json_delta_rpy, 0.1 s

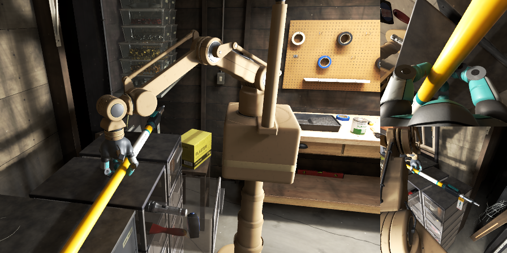R 488 585 1295, 1 0 -100, 100 6 1, 35, tips 0 -34 119, 21 12 116, -21 12 116. Camera 106 1333 1767, 17 -91 -37, -98 -18 -1

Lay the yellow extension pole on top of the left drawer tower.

{"arm": {"grip": 0.15}}
